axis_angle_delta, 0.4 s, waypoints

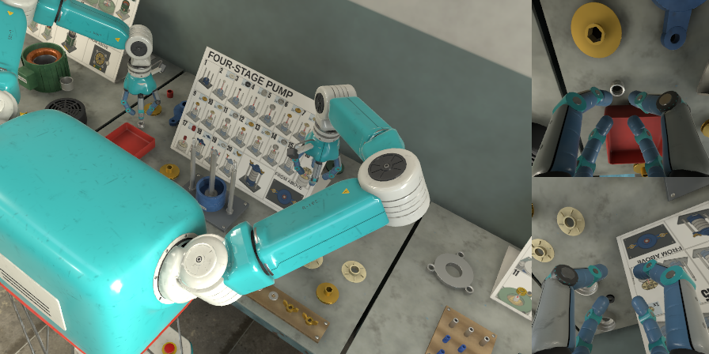R 467 -249 180, 0 1 -100, 91 42 0, 42, tips 0 -27 123, 27 0 123, 0 28 123, -28 0 123. L 456 290 59, -9 -4 -99, 71 -70 -4, 29, tips 0 21 123, 21 0 123, 0 -21 123, -21 0 123. Base. Camera -299 -506 1004, 61 30 -74, 56 -82 13

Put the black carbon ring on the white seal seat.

right position: 5.5 -6.7 -4.0; rotation: 0.01 0.02 -1.00 8.5; gripper: 4.2; thumb: 0.0 0.0 0.0; index: 0.0 0.0 0.0; middle: 0.0 0.0 0.0; ring: 0.0 0.0 0.0
left position: 0.0 0.0 0.0; gripper: 2.9; thumb: 0.0 0.0 0.0; index: 0.0 0.0 0.0; middle: 0.0 0.0 0.0; ring: 0.0 0.0 0.0
base: 0.0 0.0 0.0
